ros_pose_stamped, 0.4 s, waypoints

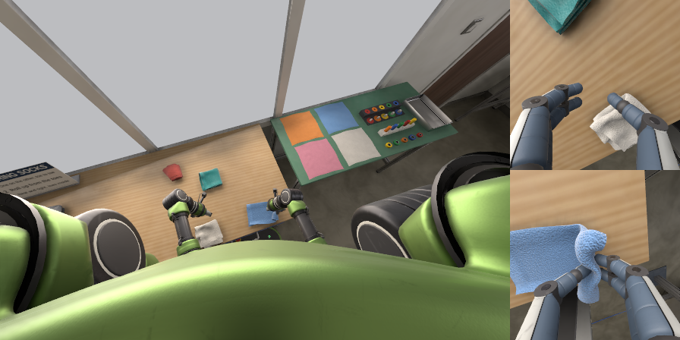R 267 -141 868, 0 -14 -99, 4 -99 14, 3, tips 0 -12 145, 12 7 147, -12 8 147. L 293 259 892, 17 4 -99, -52 -85 -12, 36, tips 0 27 145, 12 -26 146, -12 -26 146. Base. Head -5 66. Camera 90 -5 1821, 41 -4 -91, -9 -100 0
right_pose: {position: {x: 0.2670, y: -0.1412, z: 0.8681}, orientation: {x: 0.997, y: 0.018, z: 0.000, w: 0.069}}
right_gripper: {position: 0.0027}
right_thumb: {thumb_x: 0.0000, thumb_y: -0.0124, thumb_z: 0.1447}
right_index: {index_x: 0.0115, index_y: 0.0072, index_z: 0.1470}
right_middle: {middle_x: -0.0115, middle_y: 0.0076, middle_z: 0.1467}
left_pose: {position: {x: 0.2932, y: 0.2595, z: 0.8924}, orientation: {x: -0.958, y: 0.275, z: -0.075, w: 0.043}}
left_gripper: {position: 0.0358}
left_thumb: {thumb_x: 0.0000, thumb_y: 0.0270, thumb_z: 0.1455}
left_index: {index_x: 0.0115, index_y: -0.0259, index_z: 0.1463}
left_middle: {middle_x: -0.0115, middle_y: -0.0260, middle_z: 0.1464}
base: {forward: 0.0000, left: 0.0000, turn_left: 0.000}
head: {pan: -0.087, tilt: 1.150}

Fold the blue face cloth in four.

right_pose: {position: {x: 0.2633, y: -0.0888, z: 0.8849}, orientation: {x: 0.988, y: 0.018, z: 0.002, w: 0.153}}
right_gripper: {position: 0.0000}
right_thumb: {thumb_x: 0.0000, thumb_y: 0.0024, thumb_z: 0.1379}
right_index: {index_x: 0.0115, index_y: -0.0063, index_z: 0.1405}
right_middle: {middle_x: -0.0115, middle_y: -0.0046, middle_z: 0.1406}
left_pose: {position: {x: 0.2932, y: 0.2596, z: 0.8923}, orientation: {x: -0.958, y: 0.275, z: -0.074, w: 0.043}}
left_gripper: {position: 0.0359}
left_thumb: {thumb_x: 0.0000, thumb_y: 0.0273, thumb_z: 0.1455}
left_index: {index_x: 0.0115, index_y: -0.0266, index_z: 0.1464}
left_middle: {middle_x: -0.0115, middle_y: -0.0268, middle_z: 0.1465}
base: {forward: -0.0001, left: 0.0001, turn_left: 0.000}
head: {pan: -0.086, tilt: 1.150}
